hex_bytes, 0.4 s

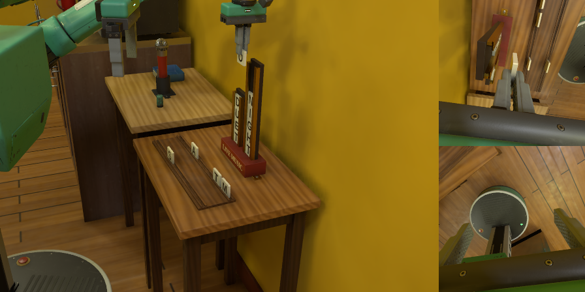R -178 277 877, 0 100 0, -4 0 -100, 110. L 67 349 1217, 0 100 0, -93 -1 -37, 5. Base. Camera 725, 1 47 88, 100 -2 0

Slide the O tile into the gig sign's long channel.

8008008008008008000008026637868057F481FFFF800800800
